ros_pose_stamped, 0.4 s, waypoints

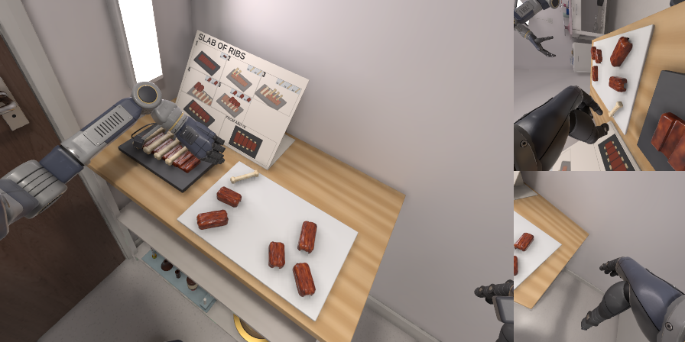R 446 -390 262, 0 0 -100, 100 0 0, 96, tips 15 -12 123, 21 106 124, 4 106 125, -13 107 122, -28 104 102. L 585 216 96, 64 -25 -72, 34 94 -3, 9, tips 16 -30 124, 15 -64 126, 7 -43 73, -10 -40 65, -22 -40 58. Base. Camera 155 -128 669, 59 29 -75, 56 -82 12
right_pose: {position: {x: 0.4457, y: -0.3896, z: 0.2616}, orientation: {x: -0.707, y: -0.707, z: 0.000, w: 0.001}}
right_gripper: {position: 0.0960}
right_thumb: {thumb_x: 0.0149, thumb_y: -0.0120, thumb_z: 0.1231}
right_index: {index_x: 0.0211, index_y: 0.1056, index_z: 0.1242}
right_middle: {middle_x: 0.0040, middle_y: 0.1063, middle_z: 0.1253}
right_ring: {ring_x: -0.0125, ring_y: 0.1067, ring_z: 0.1216}
right_little: {little_x: -0.0281, little_y: 0.1044, little_z: 0.1022}
left_pose: {position: {x: 0.5848, y: 0.2160, z: 0.0960}, orientation: {x: 0.154, y: 0.916, z: -0.078, w: 0.363}}
left_gripper: {position: 0.0089}
left_thumb: {thumb_x: 0.0158, thumb_y: -0.0295, thumb_z: 0.1240}
left_index: {index_x: 0.0152, index_y: -0.0642, index_z: 0.1258}
left_middle: {middle_x: 0.0067, middle_y: -0.0426, middle_z: 0.0731}
left_ring: {ring_x: -0.0097, ring_y: -0.0401, ring_z: 0.0651}
left_little: {little_x: -0.0217, little_y: -0.0395, little_z: 0.0577}
base: {forward: 0.0000, left: 0.0000, turn_left: 0.000}

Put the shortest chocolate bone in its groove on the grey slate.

right_pose: {position: {x: 0.4455, y: -0.3901, z: 0.2615}, orientation: {x: -0.707, y: -0.707, z: 0.000, w: 0.002}}
left_pose: {position: {x: 0.6077, y: 0.1575, z: 0.0601}, orientation: {x: 0.236, y: 0.899, z: -0.110, w: 0.352}}
left_gripper: {position: 0.0088}
left_thumb: {thumb_x: 0.0157, thumb_y: -0.0297, thumb_z: 0.1240}
left_index: {index_x: 0.0150, index_y: -0.0639, index_z: 0.1257}
left_middle: {middle_x: 0.0057, middle_y: -0.0437, middle_z: 0.0742}
left_ring: {ring_x: -0.0097, ring_y: -0.0401, ring_z: 0.0665}
left_little: {little_x: -0.0208, little_y: -0.0395, little_z: 0.0591}
base: {forward: -0.0001, left: 0.0002, turn_left: 0.000}
